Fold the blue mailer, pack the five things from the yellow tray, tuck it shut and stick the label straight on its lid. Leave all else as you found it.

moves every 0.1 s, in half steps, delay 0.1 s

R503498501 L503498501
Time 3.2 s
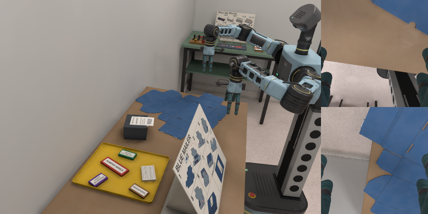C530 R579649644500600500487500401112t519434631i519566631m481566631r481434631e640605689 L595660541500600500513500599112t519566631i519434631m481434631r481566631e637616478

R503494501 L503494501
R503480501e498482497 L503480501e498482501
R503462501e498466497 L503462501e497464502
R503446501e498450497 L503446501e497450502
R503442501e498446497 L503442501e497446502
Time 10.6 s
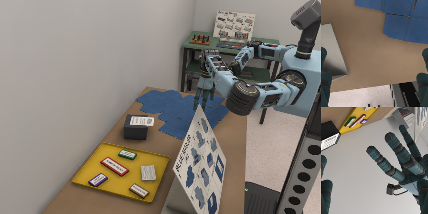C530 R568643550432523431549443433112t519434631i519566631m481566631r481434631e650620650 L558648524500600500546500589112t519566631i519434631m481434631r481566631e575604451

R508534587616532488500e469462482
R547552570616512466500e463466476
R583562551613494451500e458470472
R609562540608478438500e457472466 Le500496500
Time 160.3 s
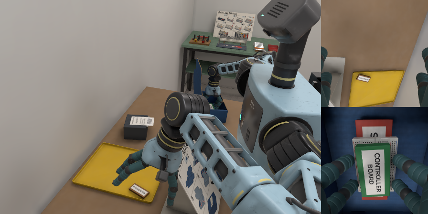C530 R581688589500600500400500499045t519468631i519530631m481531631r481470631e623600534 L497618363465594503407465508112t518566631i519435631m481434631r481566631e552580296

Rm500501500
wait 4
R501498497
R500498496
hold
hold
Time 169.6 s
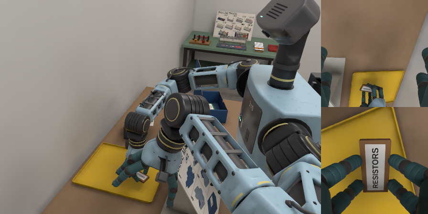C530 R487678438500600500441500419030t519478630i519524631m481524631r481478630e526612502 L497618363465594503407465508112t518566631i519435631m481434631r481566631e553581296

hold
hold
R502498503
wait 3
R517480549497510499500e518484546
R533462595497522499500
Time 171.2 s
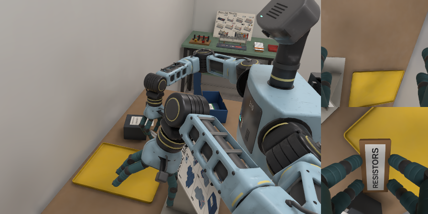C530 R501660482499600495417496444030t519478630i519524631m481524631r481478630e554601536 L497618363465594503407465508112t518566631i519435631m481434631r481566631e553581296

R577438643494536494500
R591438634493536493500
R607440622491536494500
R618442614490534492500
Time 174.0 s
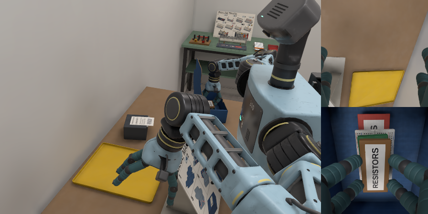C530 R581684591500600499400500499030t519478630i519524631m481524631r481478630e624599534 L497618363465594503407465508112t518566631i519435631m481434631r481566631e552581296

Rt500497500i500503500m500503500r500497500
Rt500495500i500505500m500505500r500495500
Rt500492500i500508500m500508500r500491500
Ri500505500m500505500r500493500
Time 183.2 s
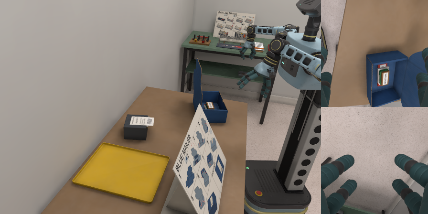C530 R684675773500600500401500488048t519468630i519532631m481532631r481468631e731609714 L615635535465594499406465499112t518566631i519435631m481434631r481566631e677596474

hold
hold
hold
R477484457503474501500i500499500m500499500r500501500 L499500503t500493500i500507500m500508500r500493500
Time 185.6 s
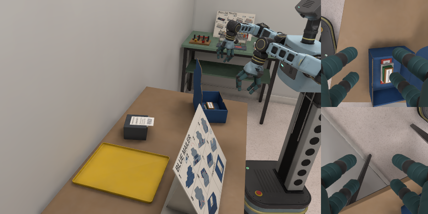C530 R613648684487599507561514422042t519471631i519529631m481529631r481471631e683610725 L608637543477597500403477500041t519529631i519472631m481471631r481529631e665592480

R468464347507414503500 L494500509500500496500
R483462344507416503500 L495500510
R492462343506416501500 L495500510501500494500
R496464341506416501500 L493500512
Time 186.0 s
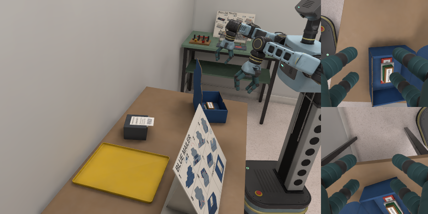C530 R607643663484599505587517453042t519471631i519529631m481529631r481471631e662609718 L607637545479598499402479500042t519529631i519471631m481471631r481529632e662591482

R497466350506420501500 L492500510501500494500
R500474388503442501500
hold
hold
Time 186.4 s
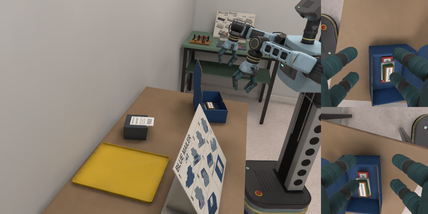C530 R605638640482598501598518494042t519471631i519529631m481529631r481471631e645607706 L605637546482598500402482500042t519529631i519471631m481471631r481529632e660590484

hold
hold
R500500500
hold
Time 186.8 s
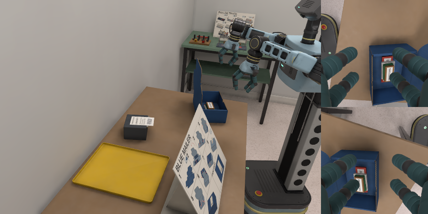C530 R606637637482598500598518500042t519471631i519529631m481529631r481471631e643607704 L606637546482598500402482500042t519529631i519471631m481471631r481529632e659590484

R502500499
hold
R504500502
hold
hold
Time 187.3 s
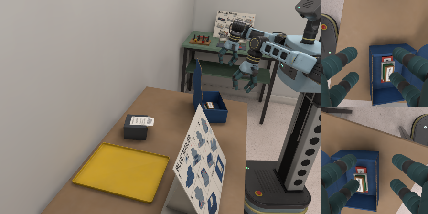C530 R606637636482598500598518499042t519471631i519529631m481529631r481471631e643607704 L605637546482598500402482500042t519529631i519471631m481471631r481529632e659590484

hold
R458500487e480492477 L459500514
R416500473 L417500530
R379502464 L379502542
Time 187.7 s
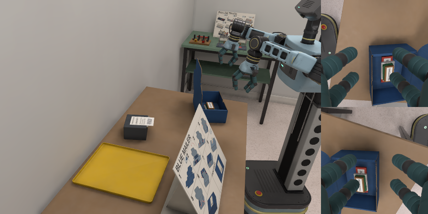C530 R605638636482598500598518499042t519471631i519529631m481529631r481471631e643607704 L604637547482598500402482500042t519529631i519471631m481471631r481529632e659590485

R364506459 L364504544
R360506464 L361506539
R362504470 L361506532e426502592
R362506482 L361506520e431508596
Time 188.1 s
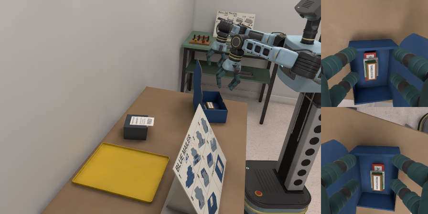C530 R584638630484599500599516499042t519471631i519529631m481529631r481471631e634606692 L584638553484599500401484500042t519529631i519471631m481471631r481529632e646588497

R368512490 L366510513
R402534496 L402532506
R445558500 L446558501
R481576500 L481576500
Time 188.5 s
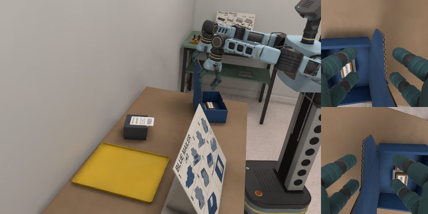C530 R563640628484599500599516499042t519471631i519529631m481529631r481471631e628605678 L563640556484599500401484500042t519529631i519471631m481471631r481529632e635590512

R498578501 L500578500
R503558501 L503558501
R503534501
L502514499
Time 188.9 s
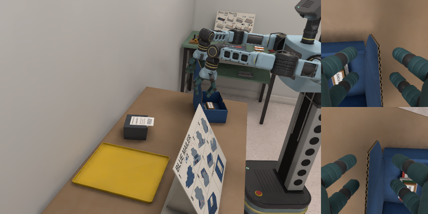C530 R561651628483598500598517500042t519471631i519529631m481529631r481471631e627610678 L561651556482598500402482500042t519529631i519471631m481471631r481529632e634595512

Rt500506500i500495500m500495500r500505500 Lt500495500i500506500m500505500r500494500
hold
Rt500506500i500495500m500495500r500505500 Lt500495500i500506500m500505500r500494500
Rt500506500i500495500m500495500r500505500 Lt500495500i500506500m500505500r500494500
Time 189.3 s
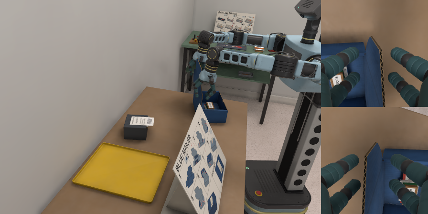C530 R561654628482598500598518499035t519475631i519526631m481526631r481474631e627611678 L560654556482598500402482500035t519526631i519475631m481474631r481525632e634596512

Rt500506500i500495500m500495500r500505500 Lt500495500i500506500m500505500r500494500
Rt500506500i500495500m500495500r500505500 Lt500495500i500506500m500505500r500494500
Rt500506500i500495500m500495500r500505500 Lt500495500i500506500m500505500r500494500
Rt500506500i500495500m500495500r500505500 Lt500495500i500506500m500505500r500494500
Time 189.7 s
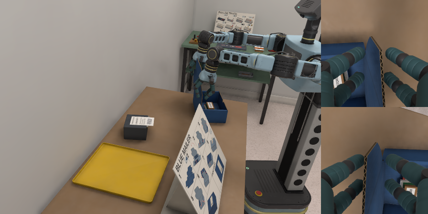C530 R560654628482598500598518499023t519482631i519521631m481521631r481480631e627611678 L560654556482598500402482500022t519520631i519482631m481479631r481519632e634596512

Rt500506500i500495500m500495500r500505500 Lt500495500i500506500m500505500r500494500
Rt500506500i500495500m500495500r500505500 Lt500495500i500506500m500505500r500494500
Rt500506500i500495500m500495500r500505500 Lt500495500i500506500m500505500r500494500
Rt500506499i500495500m500495500r500505500 Lt500495500i500506500m500505500r500494500
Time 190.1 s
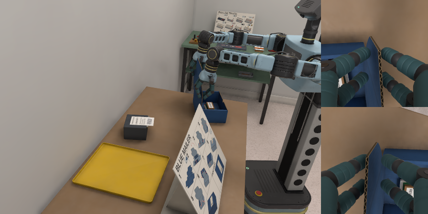C530 R560654628482598500598518499012t519488632i519516631m481516631r481485631e627611678 L560654556482598500402482500011t519515631i519487631m481484631r481513632e634596512

Rt500505499i500495500m500495500r500505500 Lt500495500i500506500m500505500r500494500
Rt500500499i500495500m500495500r500505500 Lt500495500i500501499m500505500r500498499
Rt500499500i500499500m500495500r500505500 Lt500497500m500505500r500499499
Rt500501499i500499499m500499499r500501499 Lt500499500i500503499m500501500r500497499
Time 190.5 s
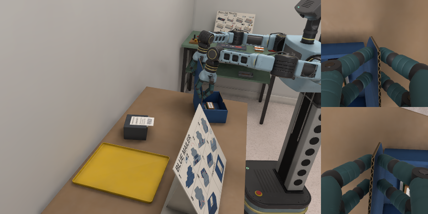C530 R560654628482598500598518499001t519493631i519511631m481510631r481491631e627611678 L560654556482598500402482500001t519509631i519492632m481490631r481508632e634596512

Rt500508497i500491496m500491496r500509496 Lt500494497i500514495m500509496r500488495
Rt500514494i500482492m500483491r500517491 Lt500488494i500522489m500518490r500479489
Rt500516492i500477488m500477487r500522487 Lt500484491i500527485m500524486r500474485
Li500525485m500523487
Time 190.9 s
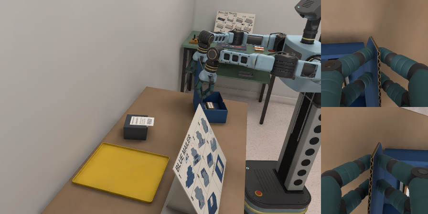C530 R560654628482598500598518500000t519494631i519509631m481508631r481494630e627611678 L560654556482598500402482500000t519508631i519493632m481492631r481506631e634596512

Rr500520488 Lt500485492m500522487
hold
hold
R504496502
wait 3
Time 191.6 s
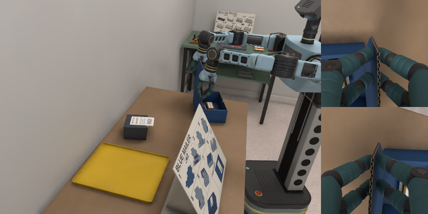C530 R561654628482598500598518500000t519495630i519508631m481508630r481494630e627611678 L560654556482598500402482500000t518507631i519494631m481492631r481506631e634596512

R510498501501520502500 L510498501499480503500
R518498498501540502500e498496497 L520498501499460503500
R524498497500558500500e498492494 L525498503500442500500e503490501
R526498495498564497500 L525498505501436497500e497492514
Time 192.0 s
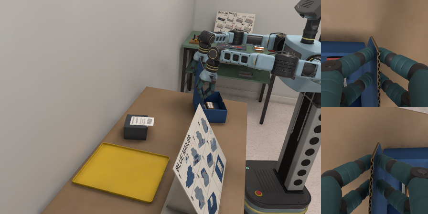C530 R562654628482598502598518488000t519495630i519508630m481508631r481494630e627611678 L562653556481598498403481488000t518507631i519494631m481492631r481506631e634595511

R525498494496566493500 L524500508503434493500e494494520
R522498490496566491500 L521500510503434491500
R520498490495566489500 L519498511505434490500
R519498488494566490500 L519498511507434488500
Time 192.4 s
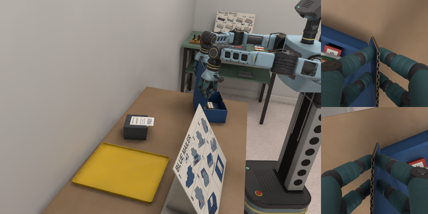C530 R565654627487599506587514454000t519495630i519508630m481508631r481494630e627610677 L565654557486599494413485454000t518507631i519494631m481492631r481505631e634593513

R519498485491566489500 L519498514507434488500
R518498484492566491500 L519498514510434489500
R516498485490566492500 L516500518509434492500i500524486m500523487r500477487
R515498483491566494500e495502489 L516500518510434494500
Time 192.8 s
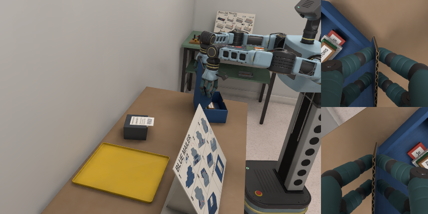C530 R568654625494600506569508428000t519495630i519508630m481508631r481494630e626611674 L568653558494600494431491428000t518507631i519494631m481492631r481505631e633593516

R514500481491566497500e498502494 L515500519509434496500
R516500480490566499500e499502498 L516500521511434498500
R516500480491566504500 L516500521509434503500
R518502479493566507500 L517502520507436507500
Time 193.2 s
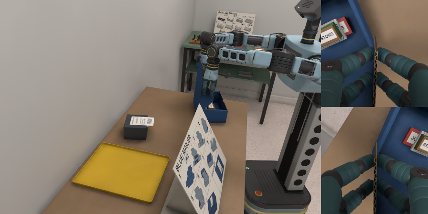C530 R570654622498600502534502406000t519495630i519508631m481508630r481494630e626612673 L570654562498600498465498406000t518507630i519494631m481492631r481505631e632593516

R522504479493562514500 L522504519507438515500
R528508480492558522500 L526508519507442522500
R537516483494546535500 L536514515507454536500
R546522490494532547500 L545522511506466546500e536470448
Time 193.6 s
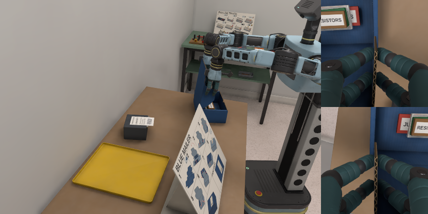C530 R573655619489599500501500400000t519495630i519508631m481508630r481494630e627613676 L573655565490599500499499400000t518507630i519494631m481492631r481505631e634592513

R553532494496516557500 L554532506503482557500e540476441
R557538499497504562500r500519489 L561542506503498560500e530548424
R554544503502492563500 L559546503498510560500e524640408
R548542505506486558500 L548544498497516559500m500524486e524682418
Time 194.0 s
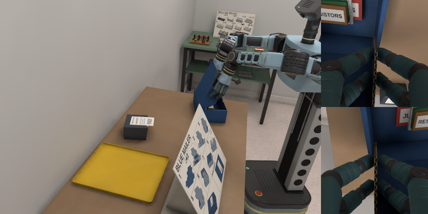C530 R580660618459591501491497400000t519495630i519508631m481508631r481494630e631617686 L580660566460592498508502400000t518507630i519494631m481492631r481505631e640589504

R535530499505486542500e519520526 L528530492496510545500e523646447
R522516498e510508515 L513516491e519584474
hold
hold
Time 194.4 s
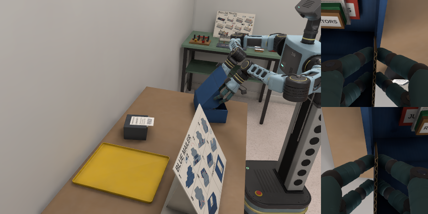C530 R585664619440580500498498400000t519495630i519508631m481507630r481494630e635620693 L585664565440580500501501400000t518507630i519494631m481492631r481505631e643612494

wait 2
Rt500508497i500489495m500489495r500510496
Rt500501500i500500499m500499500r500499500
Rt500498500i500502500m500502500r500498500
Rt500496500i500504500m500504500r500496500
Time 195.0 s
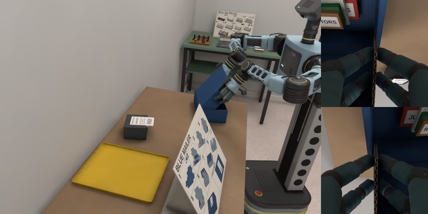C530 R585664619440580500499499400000t519494631i519510631m481508631r481492631e635620693 L585665565440580500501501400000t518507630i519494631m481492631r481505631e643614493

Rt500488500i500510500m500510500r500490500
Rt500487500i500509500m500510500r500488500
Rt500488499i500506500m500507500r500492500
Rt500496500
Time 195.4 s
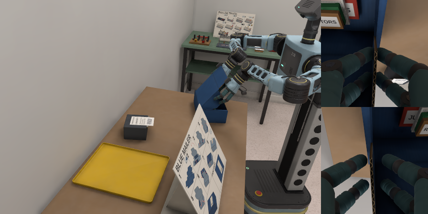C530 R585664619440580500499499400020t519482631i519518631m481517631r481483631e635620693 L585665565440580500501501400000t518507630i519494631m481492631r481505631e643614493

Rt500501500
hold
hold
hold
R512484504t500496500i500504500m500504500r500496500
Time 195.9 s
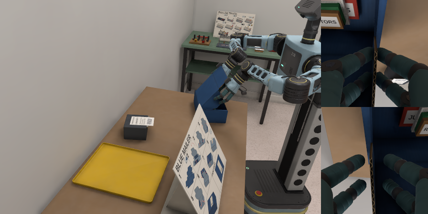C530 R585664619440580500499499400022t519481631i519519631m481519631r481481631e635620693 L585664565440580500501501400000t518507630i519494631m481492631r481505631e643614493

R531458508
R544440529503496501500
R547438558507490500500m500502500
R538448585516480499500
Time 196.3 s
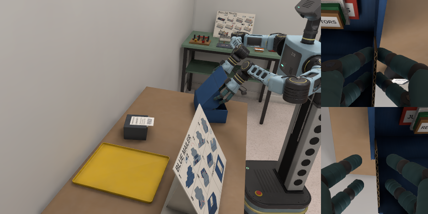C530 R588660620440580500499499400029t519477631i519522631m481522631r481478631e636618695 L585665565440580500501501400000t518507630i519494631m481492631r481505631e643614493

R525460598525466498500
R514464588533452496500
R509466566539440494500
R505464542543434494500 Lt500486493m500525485
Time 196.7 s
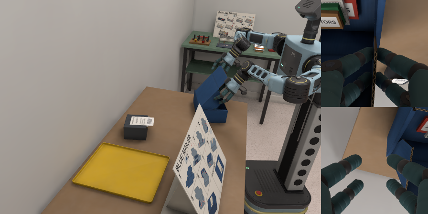C530 R593652635441580499519512403029t519477631i519523631m481524631r481477631e646614707 L585664565440580500501500400000t518507630i519494631m481492631r481505631e643614493

R503462524545432492500
R503462515545430492500
R502460511545430492500
R504462509545430492500
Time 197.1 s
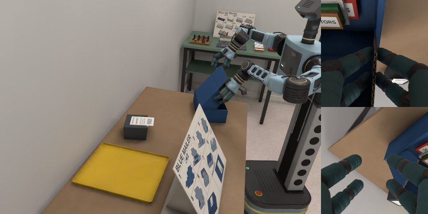C530 R593646639445583497554533422029t519477631i519523631m481523631r481477631e651610712 L585664565440580500501501400000t518507630i519494631m481492631r481505631e643614493

R504460509545430492500e499474498
R504460507544430491500e496468493
R504460502544430491500e491470489
R507458488542432492500
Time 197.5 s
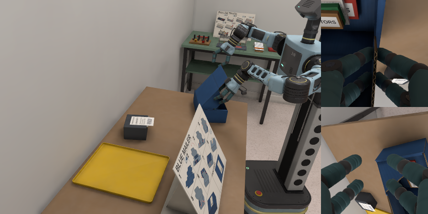C530 R594641641449586497577544453029t519477631i519523631m481523631r481477631e651606711 L585664565440580500501500400000t518507630i519494631m481492631r481505631e643614494

R512452466539438494500
R517452434531450497500
R521456403520470501500
R521468377510486505500
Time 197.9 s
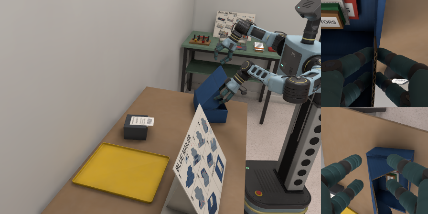C530 R596633635453589499588546495030t519477631i519523631m481523631r481477631e647601707 L585664565440580500501500400000t518507630i519494631m481492631r481505631e643614493

R517482363503496508500
R511492358499498510500e433470381
R507496355499500513500e442472373
R504500355499500513500e453474368
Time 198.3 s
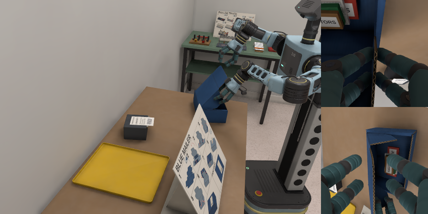C530 R597630613450587500587550500030t519477631i519523631m481523631r481477631e635596690 L585664565440580500501500400000t518507630i519494631m481492631r481505631e643614494

R504500355499500513500
R497510369499500513500
R485524395
R475540431498498508500
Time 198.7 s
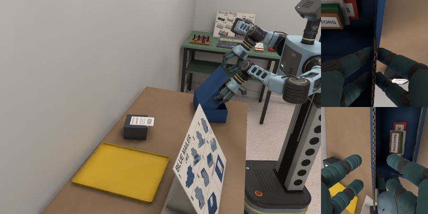C530 R597630591445584501584555500030t519477631i519523631m481523631r481477631e628592669 L585664565440580500501501400000t518507630i519494631m481492631r481505631e643614494

R465550463
R468546487t500504500i500495500m500495500r500504500
R478532500
Rt500504500m500495500
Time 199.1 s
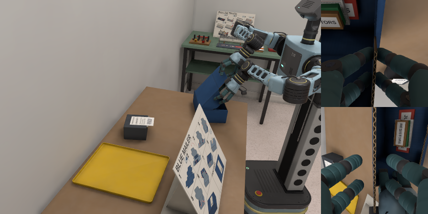C530 R592637584443582501582557501026t519479631i519521631m481521631r481479631e626595660 L585664565440580500501501400000t518507630i519494631m481492631r481505631e643614494

Rt500504500i500495500m500495500r500504500
R499500503t500504500i500495500m500495500r500504500 Lt501487494m500526484
Rt500504500i500495500m500495500
Rt500504500i500495500m500495500r500504500
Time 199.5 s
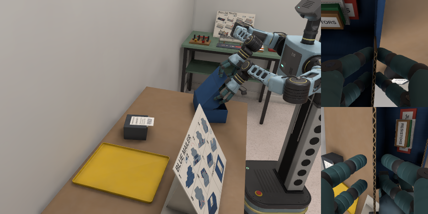C530 R591639584443582500582557501015t519484631i519515631m481516631r481483631e626596661 L585664565440580500501501400000t519507630i519494631m481492631r481505631e643614493

Rt500504500i500495500m500495500
Rt500504500i500495500m500495500r500504500
Rt500504500i500495500m500495500r500504500
Rt500504500i500495500m500495500
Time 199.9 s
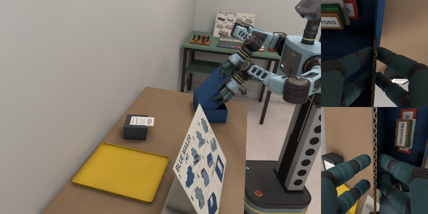C530 R591639584443582500582557500005t519489631i519510631m481510631r481487631e626596661 L585664565440580500501501400000t519507630i519494631m481492631r481505631e643614493

Rt500504501i500498500m500495500r500504501
Rt500504501i500501500m500498500r500504501
Rt500499500m500500499r500504501
Rm500500499r500506500
Rt500506497i500491497m500490496r500506497
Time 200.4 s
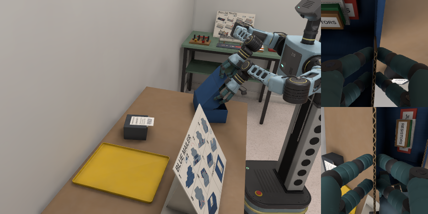C530 R591639584443582500582557500002t519491632i519509631m481509632r481491632e626596661 L585664565440580500501501400000t519507630i519494631m481492631r481505631e643614493

Rt500512495i500484493m500483492r500513492
Rt500515494i500479490m500478489r500519489
hold
Ri500481490r500518490
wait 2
Lt500493497i500513494m500514493r500488494
Lt500501500i500501500m500501500r500501500
Lt500502500i500498500m500498500r500502500
Lt500504500i500496500m500496500r500504500
Lt500510500i500488499m500490499r500513499
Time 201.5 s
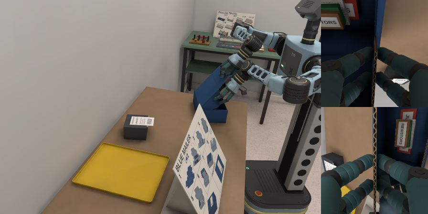C530 R591639584443582500582557501000t519494631i519507631m481507631r481493631e626596661 L585664565440580500501501400000t519509631i519492632m481490632r481507632e643614493

Lt500512500i500487499m500489499r500514499
Lt500507500i500491499m500493499r500510499
Li500497500m500498500r500504500
L510488501
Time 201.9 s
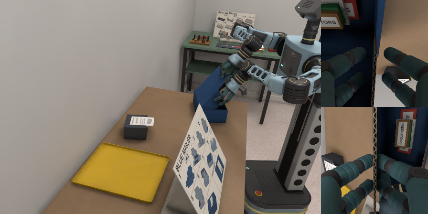C530 R591639584443582500582557501000t519494631i519507631m481507631r481493631e626596661 L585665565440580500501501400022t519520631i519481631m481481631r481519631e643614493

L525468498
L537450495r500499500
Rt500513493r500517491 L546442494
L540446474497504499500t500512500i500487500m500487500r500512500
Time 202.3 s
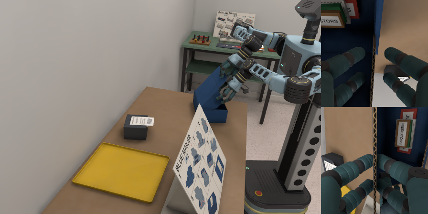C530 R591639584443582500582557501000t519494631i519507631m481507631r481493631e626596661 L586662565440580500501501400022t519519631i519481631m481481631r481520631e644613492

L529462438492512498500t500524500i500475500m500475500r500524500
L514478410487526499500t500534500i500465500m500465500r500535500
L503492405485546495500t500530500i500469500m500469500r500532500
L494502421487562494500i500479499r500521499
